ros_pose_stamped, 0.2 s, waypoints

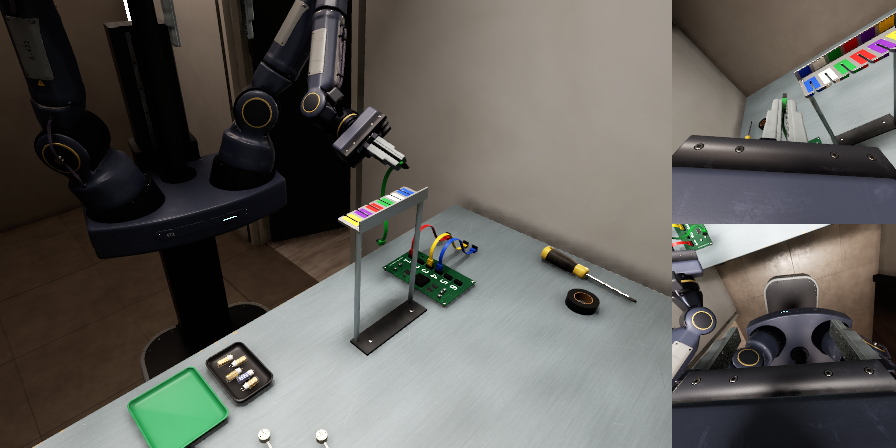R 305 47 497, 0 0 -100, 0 -100 0, 110. L 478 306 278, 96 18 -21, 3 -82 -57, 5. Camera 1068 -177 617, -73 43 -53, 52 86 -1
right_pose: {position: {x: 0.3052, y: 0.0472, z: 0.4975}, orientation: {x: 1.000, y: 0.000, z: -0.001, w: 0.001}}
right_gripper: {position: 0.1100}
left_pose: {position: {x: 0.4782, y: 0.3064, z: 0.2776}, orientation: {x: -0.757, y: 0.171, z: -0.579, w: 0.248}}
left_gripper: {position: 0.0049}

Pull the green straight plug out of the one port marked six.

right_pose: {position: {x: 0.3052, y: 0.0473, z: 0.4974}, orientation: {x: 1.000, y: 0.000, z: 0.000, w: 0.000}}
left_pose: {position: {x: 0.4813, y: 0.2903, z: 0.2760}, orientation: {x: -0.752, y: 0.110, z: -0.616, w: 0.208}}
left_gripper: {position: 0.0001}
